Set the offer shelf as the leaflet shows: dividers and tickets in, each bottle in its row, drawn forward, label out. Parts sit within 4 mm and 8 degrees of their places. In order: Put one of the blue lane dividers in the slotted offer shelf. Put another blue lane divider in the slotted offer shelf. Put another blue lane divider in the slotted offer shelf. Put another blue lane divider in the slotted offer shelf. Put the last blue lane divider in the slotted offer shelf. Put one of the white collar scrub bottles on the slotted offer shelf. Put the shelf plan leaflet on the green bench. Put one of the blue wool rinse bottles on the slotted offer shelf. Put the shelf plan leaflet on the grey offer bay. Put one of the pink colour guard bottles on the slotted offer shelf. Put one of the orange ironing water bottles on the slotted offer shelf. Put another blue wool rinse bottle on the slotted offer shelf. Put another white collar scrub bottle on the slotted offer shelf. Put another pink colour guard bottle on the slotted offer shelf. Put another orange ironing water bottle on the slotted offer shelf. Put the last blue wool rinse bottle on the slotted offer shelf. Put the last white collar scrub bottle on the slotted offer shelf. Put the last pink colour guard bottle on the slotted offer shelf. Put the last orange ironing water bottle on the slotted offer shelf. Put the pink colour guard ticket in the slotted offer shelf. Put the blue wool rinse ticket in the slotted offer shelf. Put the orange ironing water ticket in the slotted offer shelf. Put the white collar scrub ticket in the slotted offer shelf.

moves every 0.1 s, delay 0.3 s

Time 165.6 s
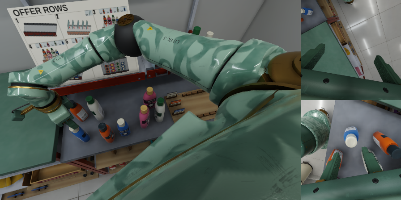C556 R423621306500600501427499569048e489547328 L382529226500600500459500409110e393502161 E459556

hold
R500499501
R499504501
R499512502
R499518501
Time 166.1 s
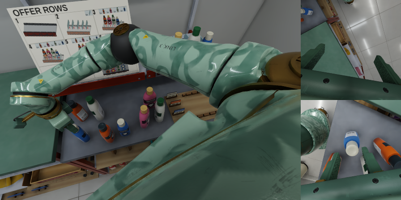C556 R421626305499600501425498566048e488549326 L382529226500600500459500409110e392502161 E459556

R499519501
R500515500
hold
hold
hold
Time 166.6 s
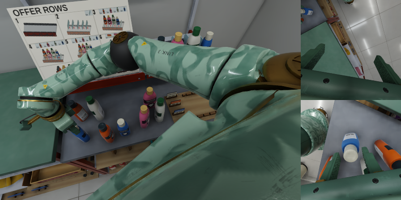C556 R421633305499600501425499566048e487554323 L382529226500600500459500409110e392502161 E459556

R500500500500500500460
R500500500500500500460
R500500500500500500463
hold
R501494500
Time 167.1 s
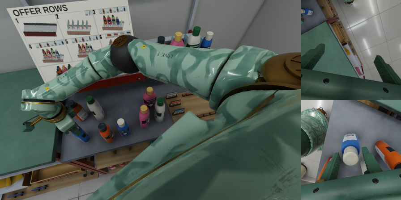C556 R421634305499600501425498566029e487555323 L382529226500600500459500409110e392502161 E459556

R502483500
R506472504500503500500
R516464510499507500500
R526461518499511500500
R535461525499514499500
